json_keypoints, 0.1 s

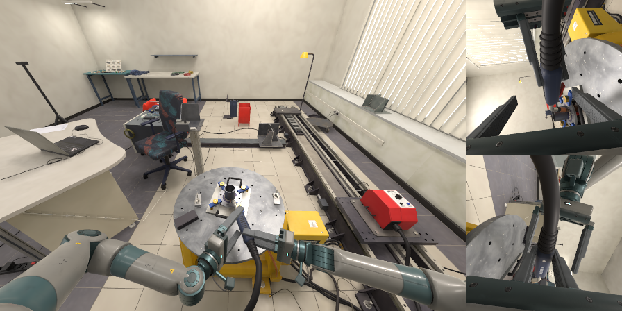R 451 -52 150, 34 93 -11, 9 9 99, 34. L 497 -23 164, 83 -53 -18, -18 6 -98, 128. Base. Head 0 35. Camera 142 -1 750, 81 0 -58, 0 -100 0
{"right": {"points": [409.5, -163.8, 163.7, 448.1, -54.3, 123.3, 453.1, -49.6, 176.7]}, "left": {"points": [397.2, 40.2, 186.3, 483.6, -18.8, 92.0, 509.9, -27.4, 237.0]}, "base": [0.0, 0.0, 0.000], "head": [0.000, 0.618]}

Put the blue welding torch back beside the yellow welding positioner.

{"right": {"points": [412.1, -162.7, 159.1, 452.2, -52.7, 124.9, 456.5, -49.4, 168.1]}, "left": {"points": [406.5, 20.8, 181.1, 496.0, -41.5, 91.8, 514.9, -48.9, 238.0]}, "base": [0.1, 0.1, 0.000]}
